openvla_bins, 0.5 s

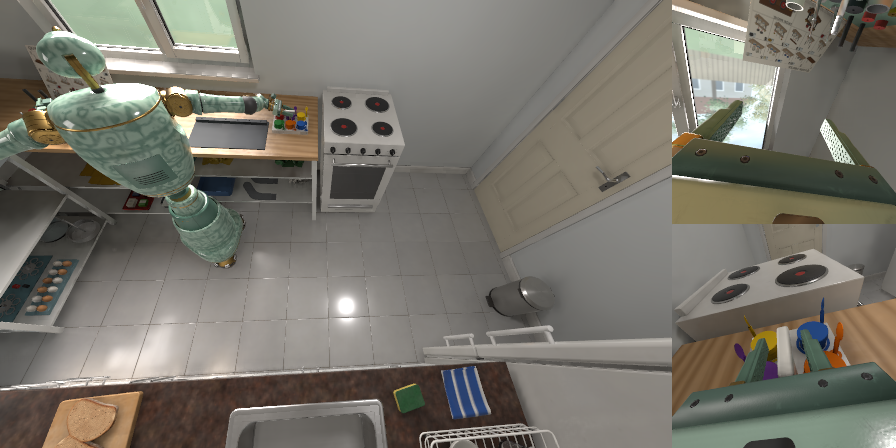R -302 -760 1526, 92 15 36, 5 87 -49, 47. L -1434 -642 1147, -48 -78 40, -87 37 -31, 110. Base. Camera 1081, 9 -49 -87

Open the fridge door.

128 128 128 128 128 128 0 128 128 128 128 128 128 255 128 128 128
